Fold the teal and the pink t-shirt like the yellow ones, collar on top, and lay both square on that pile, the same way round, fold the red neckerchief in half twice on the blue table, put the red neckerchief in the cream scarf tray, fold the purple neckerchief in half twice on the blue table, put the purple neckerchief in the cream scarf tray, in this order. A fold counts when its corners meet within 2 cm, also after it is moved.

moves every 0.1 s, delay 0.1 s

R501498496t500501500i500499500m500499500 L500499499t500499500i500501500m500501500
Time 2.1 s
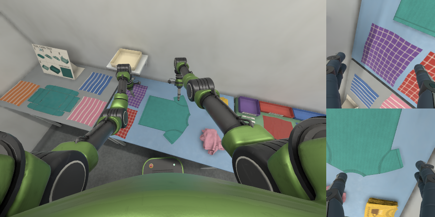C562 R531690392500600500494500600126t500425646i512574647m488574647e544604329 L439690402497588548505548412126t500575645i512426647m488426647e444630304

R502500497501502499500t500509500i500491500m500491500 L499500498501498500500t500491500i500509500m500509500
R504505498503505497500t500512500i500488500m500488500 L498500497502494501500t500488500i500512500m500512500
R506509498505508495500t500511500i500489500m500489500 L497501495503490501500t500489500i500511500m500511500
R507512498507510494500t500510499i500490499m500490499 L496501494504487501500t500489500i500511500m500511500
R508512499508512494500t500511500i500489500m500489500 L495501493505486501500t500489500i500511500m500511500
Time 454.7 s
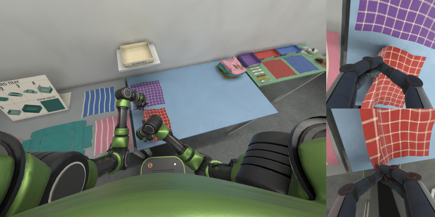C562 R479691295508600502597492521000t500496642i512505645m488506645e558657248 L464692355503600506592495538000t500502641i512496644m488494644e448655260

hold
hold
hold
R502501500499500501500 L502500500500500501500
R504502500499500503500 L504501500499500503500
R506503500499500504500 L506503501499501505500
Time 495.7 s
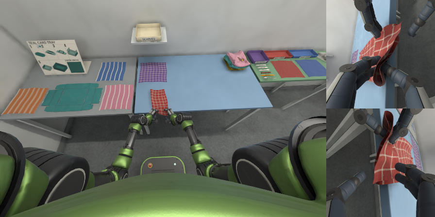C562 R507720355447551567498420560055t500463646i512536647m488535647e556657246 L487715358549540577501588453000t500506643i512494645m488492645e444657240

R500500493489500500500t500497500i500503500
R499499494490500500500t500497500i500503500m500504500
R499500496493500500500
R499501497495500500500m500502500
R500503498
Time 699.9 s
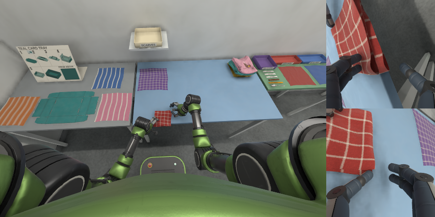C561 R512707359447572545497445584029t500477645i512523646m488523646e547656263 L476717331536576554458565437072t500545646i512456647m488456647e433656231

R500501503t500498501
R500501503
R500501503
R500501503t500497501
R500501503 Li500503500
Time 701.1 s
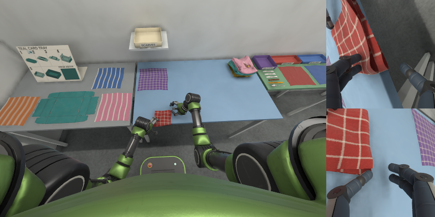C561 R512707361447572545497445584030t500476646i512523646m488523646e547656265 L476717331536576554458565437072t500545646i512456647m488456647e433656231

R500501503 Lm500504500
hold
R500501503
Rt500498501
R500501503
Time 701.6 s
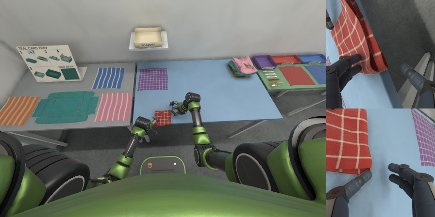C561 R512706362447572545497445584031t500475645i512523646m488523646e547655266 L476717331536576554458565437072t500545646i512456647m488456646e433656231

R500501503 Li500504500
R500501503
R500501503t500499501
R500501503 L500502500
R500501503 L500502501
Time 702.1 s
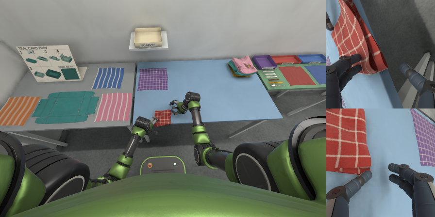C561 R512706363447572545497445584031t500475646i512523646m488523646e547655267 L476717331536576554458565437072t500545646i512456647m488456646e433656231

R500501503 L499502502
R500501503 L499502503
R500501503 L499502504
R500501504t500499500 L499502504
R500501504 L499502504m500503500
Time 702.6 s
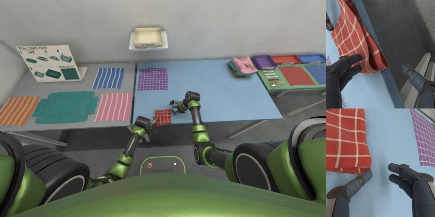C561 R512706365447572545497445584031t500475646i512523646m488523646e547655268 L476717332536576554458565437072t500545646i512456647m488456646e434656232

R500501504 L499502504
R500501503 L500502504
R500501503 L500502504
R500501503 L500502504
R500501503 L499502504m500503501
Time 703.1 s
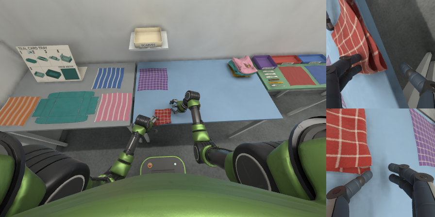C561 R512707366447572545497445584030t500476645i512523646m488523646e547655270 L476717334536576554458565437072t500545646i512456647m488456646e434657233

R501501503 L499502504
R501500503 L499502504
R500500504 L499502504
R500500504 L500502504
L500502504
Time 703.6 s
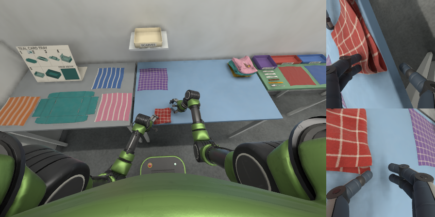C561 R512707368447572545497445584030t500476645i512523646m488523646e547654271 L475717336536576554458565437072t500545646i512456647m488456647e435657235

R500501503 L500502504
L499502504
R500501503 L499502504
R500501503t500499501 L499502504
R500500503 L500502503
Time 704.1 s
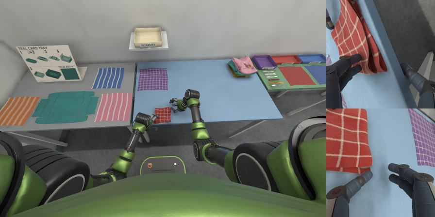C561 R512707369447572545497445584030t500476645i512523646m488523646e546654272 L475717338536576554458565437072t500545646i512456647m488456647e436657237

L500502502
R500500501
hold
Rt500498500
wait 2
R500499500 L500501500
R501497500 L500499500
R501495500t500498500 L500498499i500503500
R501493500 L500497499m500503500
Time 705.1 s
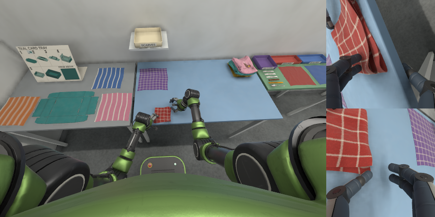C561 R512706369447572545497445584030t500476646i512523646m488523646e546654273 L475717338536576554458565437072t500545646i512456647m488456647e436657237

R501491499t500501500 L500496499
R501491499t500501500i500501500m500501500 L500495498
R501491497 L500495497i500501500
R501490495t500498500i500502500m500502500 L500495496500499501500t500497500i500499500m500499500
R501489491501500500500t500498500i500502500 L500495495500498501500i500498500m500498500
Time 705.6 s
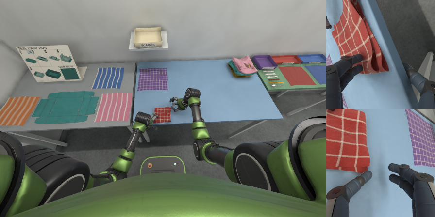C562 R513701371447572545497445584031t500475646i512523646m488524646e547651274 L476714339535576554458565436071t500547646i512459647m488458647e437654238

R502488486502500500500t500497500i500503500m500503500 L500496493500497501500
R502488480503500500500 L501496490501497501500t500496500i500498500m500498500
R502489476503500500500t500497500i500503500m500503500 L501497488501496501500
R502491473503500500500 L501498486501496500500
R501493472503500500500t500496500i500504500m500504500 L501497486500495499500
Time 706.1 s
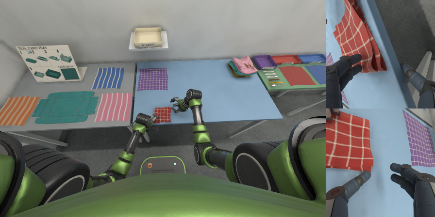C562 R514697366447571547497443582038t500472646i512527647m488527647e548653268 L476712337533576556460565435070t500544646i512457647m488456647e435654236

R500496471504500500500 L501497488500495497500t500501500
R498498469t500497500i500504500m500504500 L501497489500495496500
R496500467504500501500t500496500i500504500m500504500 L502496491500495494500t500502500
R494501465i500504500m500504500 L503496492500495493500
R492501464503500500500t500495500i500505500m500505500 L504496493499495491500
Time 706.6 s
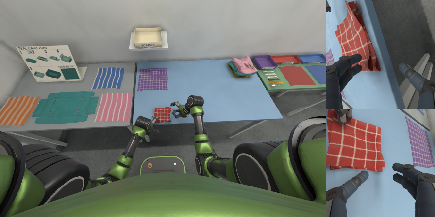C561 R513698353447569550497440580047t500468646i512531647m488531647e548657253 L476714331532575558467566433071t500544646i512456647m488456647e433656230

R491501465503500500500 L505495493499496490500
R491502467504500500500t500495500i500505500m500505500 L506495494499496489500
R491502469 L506495494499496489500
R491504472504500500500t500496500i500504500m500504500 L507495494499496489500
R491506475t500496500i500504500m500504500 L507494495499496488500
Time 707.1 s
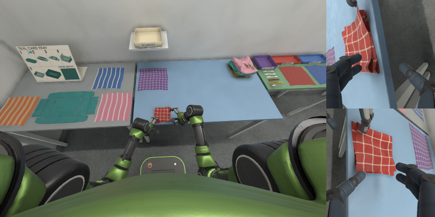C561 R510699340447566553497436577059t500461646i512537647m488537647e549657239 L478712329538571559479569430072t500545646i512456647m488456647e432656227

R491510477504500500500 L508494495499497489500
R491512479t500497500i500504500m500503500 L508494496499497489500
R491515481503499501500 L508494497500497490500
R491516483503499501500t500497500i500503500m500503500 L508495497500497490500
R491517485503499501500 L508495497499497491500
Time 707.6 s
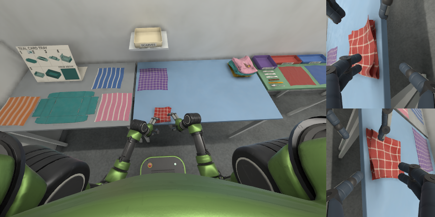C561 R506702332447564556498433574068t500457646i512542647m488542647e552655229 L481710327545566560493570429072t500545646i512456647m488456647e432655224

R492516486503500500500 L508495498499498492500
R494512490
hold
L501499499500500498500
hold
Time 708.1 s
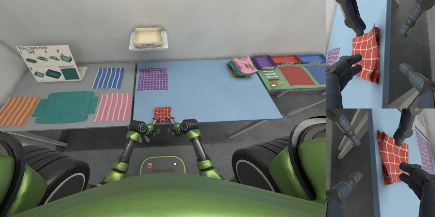C561 R503708327447562558498431572072t500455646i512544647m488543647e554654224 L484708327549562561502569428072t500545646i512456647m488456647e432655223

hold
hold
R501502501
R501505503
R501507504
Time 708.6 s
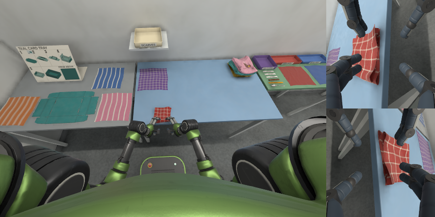C561 R503708327447562558497431572072t500455646i512544647m488544647e554654224 L484708327550562561502569428072t500545646i512456647m488456647e432655223

R501509505
R501510504
R502510503
R501509503
R501509502
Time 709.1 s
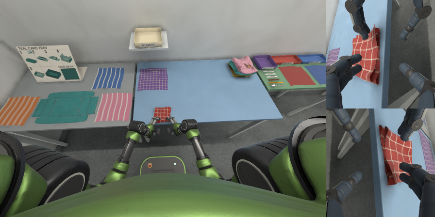C561 R504712329447562558498431572072t500455646i512544647m488544647e553655226 L484708327550562561502569428072t500545646i512456647m488456647e432655223

R500508501
R500508500
R500507499
R500507499
R500506499
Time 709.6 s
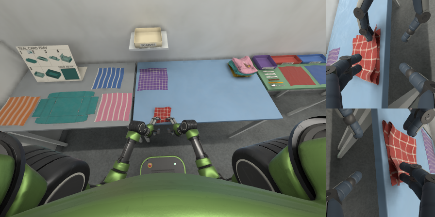C561 R504715330447562558497431572072t500455646i512544647m488544647e553655227 L484708327550562561502569428072t500545646i512456647m488456647e432655223

R500505499
R500504498
R500503498
R500503498
hold
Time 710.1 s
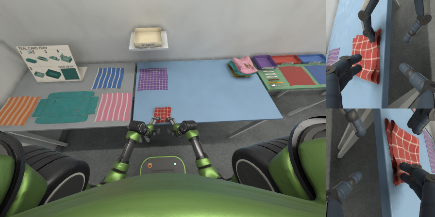C561 R504717329447562558498430572073t500455646i512544647m488546646e553655227 L484708327550562561502569428072t500545646i512456647m488456647e432655223

Rm500497500
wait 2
R500500500m500495501
R500498500
R500496500m500494501
R500494499m500494500
R500492499
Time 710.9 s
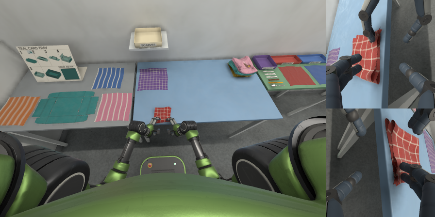C561 R504717329447562558497430572072t500455646i512544647m488545647e553655227 L484708327550562561502569428072t500545646i512456647m488456647e432655223

R499491499m500496500
R499490499m500499500
R499489499m500502500
R500489499m500503500
R500489498
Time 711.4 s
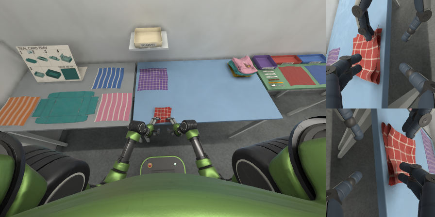C561 R504714329447562558498431572070t500455646i512544647m488541647e553655226 L484708327550562561502569428072t500545646i512456647m488456647e432655223

R500490499
R499491499
R499492499
hold
hold
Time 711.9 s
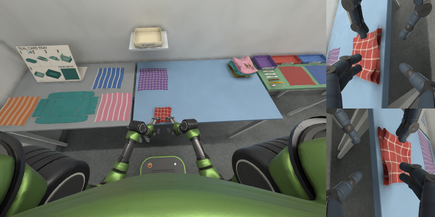C561 R503710329447562558497431572071t500455646i512544647m488543647e553654226 L484708327550562561502569428072t500545646i512456647m488456647e432655223

hold
hold
R500502501 L498503501
R500504502 L497506503
R499507503 L495509505
R499508504 L494510506
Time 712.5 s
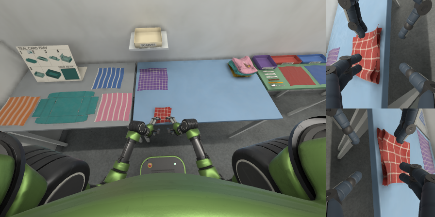C561 R503710329447562558497431572071t500455646i512544647m488543647e553655226 L484709327550562561502569428072t500545646i512456647m488456647e432655223

R499508504 L494511505
R499508504 L495511504
R499508503 L496511503
R500508502 L497510502
R500508500 L498509501
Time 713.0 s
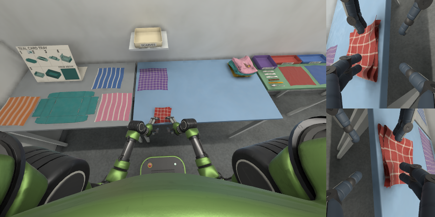C561 R503713331447562558498431572071t500455646i512544647m488543647e553655228 L482713329550562561502569428072t500545646i512456647m488456647e433655225

R500508500 L499508500
R500507499 L500506500
R500506499 L500506500
R500505499 L500505499
R500504499t500501500i500499500 L500504499t500499500i500501500
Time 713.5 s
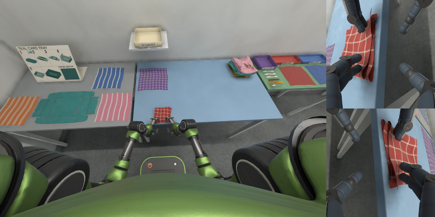C561 R503716331447562558497431572071t500455646i512544647m488543647e553655229 L481716330550562561502569428072t500545646i512456647m488456647e434655225

R500503499501500500500m500499500 L500502499501500500500t500496500i500503500m500503500
R500502498502500500500t500502500i500498500m500497500 L500502499502500500500t500498500i500502500
R500502498503500500500t500505500i500496500m500496500 L500501499503500501500t500495500i500504500m500505500
R500501498504500500500t500503500i500497500m500497500 L500501498504500501500t500498500i500502500m500503500
R500501498504500500500t500503500i500497500 L500501498504500500500t500497500i500503500
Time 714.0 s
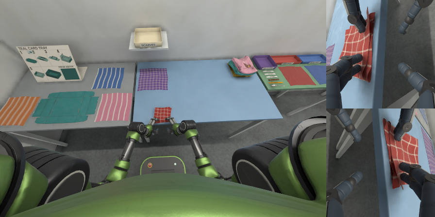C561 R503717331447561559498429570070t500457646i512542647m488545647e553655228 L481717330550560562502571429069t500542646i512458647m488455647e433655225

R500500497505500500500t500508499i500493500m500491500 L500500497505500500500t500491499i500507500m500508500
R500500497505500500500t500502500i500498500m500495500 L500500497505500500500t500499500i500502500m500505500
R500500497506500500500t500502500i500497500m500495500 L500500497506500500500t500498500i500502500m500505500
R500500497506500501500m500495500 L500500497506500500500m500505500
R500500497507500501500t500502500i500497500 L500500497507500500500t500498500i500503500
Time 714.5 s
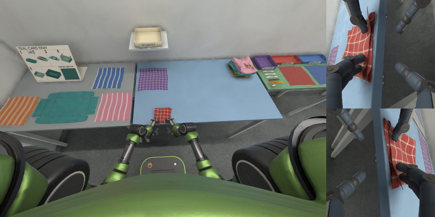C561 R503717330447557563497425566061t500462645i512537647m488543647e554654225 L481717329549557566502575434060t500537645i512463647m488457647e432655222

R500499497507500501500m500495500 L500500497507500500500m500505500
R500499497507500500500t500504500i500496500m500495500 L500500497508500500500t500496500i500504500m500505500
R500499497508500500500m500495500 L500499497508500500500t500497500i500503500m500505500
R500499497508500500500t500504500i500496500m500495500 L500499497508500500500t500496500i500504500m500505500
R500500497509500500500t500503500m500495500 L500499497509500501500m500505500
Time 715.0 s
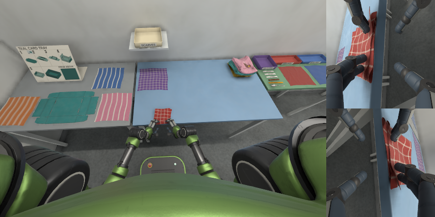C561 R503717329446550568498419558054t500465645i512534647m488539647e556653222 L481717328550550571502581442053t500534645i512466647m488461647e431654218

R500500497509500500500t500504500i500495500m500495500 L500500497509500501500t500496500i500505500m500505500
R500500497510500500500m500495500 L500500497510500500500m500505500
R500500497510500501500t500504500i500496500m500495500 L500500497510500500500t500496500i500504500m500505500
R501500497510500501500i500497500m500495500 L500500497510499500500m500506500
R501500497510500501500t500504500i500496500m500494500 L500500497510499500500t500496500i500503500m500506500
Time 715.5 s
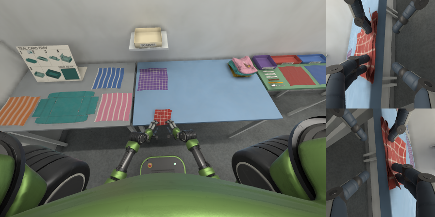C561 R503717329446541573498412548044t500470646i512529647m488533647e558652218 L481717327549541577501588452043t500530646i512472647m488467647e429652215

R500500497510500500500i500497500m500494500 L500500497510500500500m500506500
R500500497511500500500t500503500i500497500m500494500 L500501497510500500500t500497500i500503500m500506499
R500500497510500500500m500494499 L500500498510500501500t500499500i500501500m500502499
R501501497510500500500t500504499i500497499m500496499 L500500498510500501500t500495499i500504499m500505499
R500500498509500500500t500502500i500498500m500495499 L500500498510500500500t500498500i500502500
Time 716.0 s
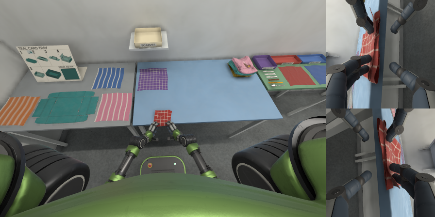C561 R503717328446530578499406535035t500475645i512525647m488528647e560651215 L481717327549531582501593464035t500525645i512475647m488472647e427651212

R500500498509500501500t500505499i500496499m500495499 L500500498509500500500t500496499i500503499
Rt500510497i500492498m500490498 L500500498t500491497i500508498m500508498
R500500499504500500500t500501500i500499500m500498500 Lt500499500i500501500m500501500
Rt500496501i500501501m500497500 Lt500503501i500499501m500503500
Ri500503501
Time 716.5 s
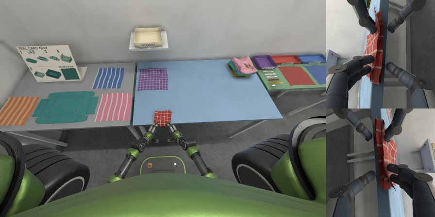C561 R503716327446522581499403525023t500483644i512520646m488524647e561650214 L481716326549522584501597474023t500518644i512480646m488476646e425651211

Rt500496501m500497500 Li500498501m500503500
Rm500496499 Li500499500m500504500
hold
Rm500495499 Lm500505500
hold
Rt500498500i500502500m500498499 Li500501500m500505499
R500499499501500500500
R500497499502500501500t500496500i500504500m500501499 Lm500506498
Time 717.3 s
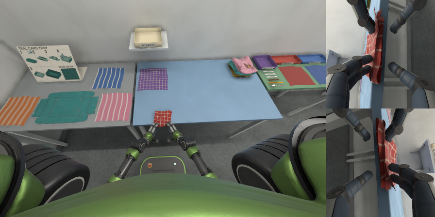C561 R503716327446522581499403525032t500475645i512524647m488524647e561650214 L481716326549522585501597474030t500523645i512477647m488476647e425651211

R501496499503500501500
R501496498503500500500t500495500i500505500m500505500
R501496498503500500500 L500501500500500500500
R501496497504500500500t500496500i500504500m500506501 Lm500506498
R501497496504500500500t500497500m500504500
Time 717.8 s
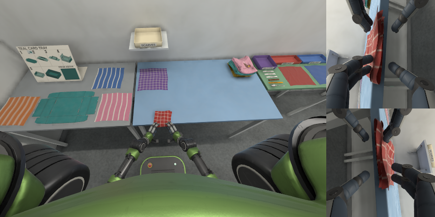C561 R503715327446519582499402521042t500470646i512529647m488528646e562649213 L481716326549522585501597475029t500523645i512478647m488476647e425651211

R501498494504500500500
R501499492503500500500 Lm500507498
R502500490503500500500t500499500i500501500m500501500
R502500490
R502501491502500500500t500501500i500499500m500499500
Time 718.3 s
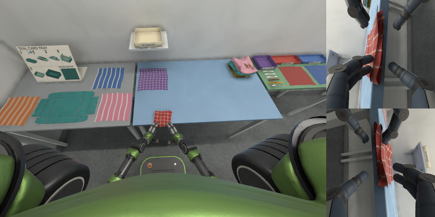C561 R504714324446515583499401517047t500467645i512531647m488531646e563648211 L481716326549522585501597475029t500523645i512478647m488476647e425651211

R501501493
R500503495t500502500i500498500
R500506497t500508498i500494498m500494499
R500508498499500500500t500501500i500499500m500499500 Lm500508498
R500508499t500506499i500495499m500495499
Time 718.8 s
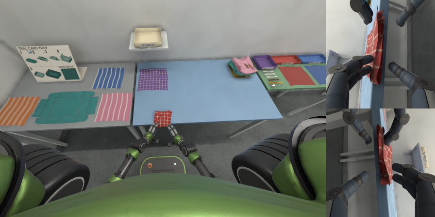C561 R504715322446513583499401515040t500472645i512528646m488528646e565648210 L481716327549522585501597475029t500523645i512478647m488476647e425651211

R500508499498500500500t500499501i500501501m500501501
R500507499t500505499i500496499m500496499 L500501499
R500507499t500498501i500500501m500500501
R500507499
R500507500
